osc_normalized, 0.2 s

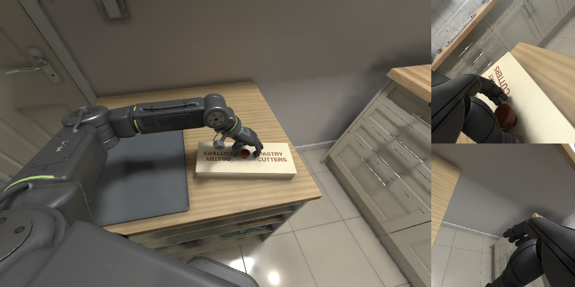R 466 -294 321, 0 0 -100, 100 0 0, 81, tips 13 -10 103, 18 89 104, 3 90 105, -11 90 102, -24 88 86. L 475 37 62, -1 -2 -100, -35 94 -1, 53, tips 13 -6 104, 20 -72 105, 6 -73 105, -8 -34 54, -18 -33 47. Base. Head 18 51. Camera 126 23 529, 60 20 -77, 32 -95 0

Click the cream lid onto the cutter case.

[0.000, 0.000, 0.000, 0.000, 0.000, 0.000, -1.00, 0.000, 0.000, 0.000, 0.000, 0.000, 0.000, 0.000, 0.000, 0.000, 0.000, 0.000, 0.000, 0.000, 0.000, 0.000, -0.005, 0.002, 0.110, 0.000, 0.000, 0.000, -0.30, 0.000, 0.000, 0.000, 0.000, 0.000, 0.000, 0.000, 0.000, 0.000, 0.000, 0.000, 0.000, 0.000, 0.000, 0.000, 0.000, 0.000, 0.000, 0.000, 0.000]
